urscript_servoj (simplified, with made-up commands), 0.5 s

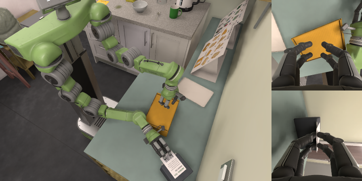R joints -11 2 26 75 -50 -50 74, 716 -228 76, 89 -44 -15, 13 -6 99, 0, tips 18 -5 147, 18 8 146, -18 7 147, -18 -7 147. L joints -19 40 63 14 62 -150 152, 616 15 174, 4 -1 -100, -32 -95 0, 24, tips 19 20 147, 18 -20 146, -18 -20 147, -18 20 146. Torso joints 579. Base. Camera 715 -492 976, -31 50 -81, 88 48 -4
right: servoj([-0.1929, 0.0281, 0.4454, 1.3140, -0.8702, -0.8657, 1.2984])
right: rq_move(255)
right: set_thumb([0.018, -0.005, 0.147])
right: set_index([0.018, 0.008, 0.146])
right: set_middle([-0.018, 0.007, 0.147])
right: set_ring([-0.018, -0.007, 0.147])
left: servoj([-0.3302, 0.6903, 1.0968, 0.2360, 1.0780, -2.6202, 2.6539])
left: rq_move(207)
left: set_thumb([0.019, 0.020, 0.147])
left: set_index([0.018, -0.020, 0.146])
left: set_middle([-0.018, -0.020, 0.147])
left: set_ring([-0.018, 0.020, 0.146])
set_torso([0.579])
set_base([0.000, 0.000, 0.0000])

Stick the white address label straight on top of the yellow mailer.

right: servoj([-0.2237, -0.1991, 0.6786, 1.5597, -0.4865, -1.0295, 0.9566])
right: set_thumb([0.018, -0.002, 0.145])
right: set_index([0.018, 0.004, 0.144])
right: set_middle([-0.018, 0.002, 0.145])
right: set_ring([-0.018, -0.003, 0.145])
left: servoj([-0.3303, 0.6911, 1.0960, 0.2358, 1.0777, -2.6202, 2.6539])
left: set_thumb([0.019, 0.020, 0.146])
left: set_middle([-0.018, -0.020, 0.146])
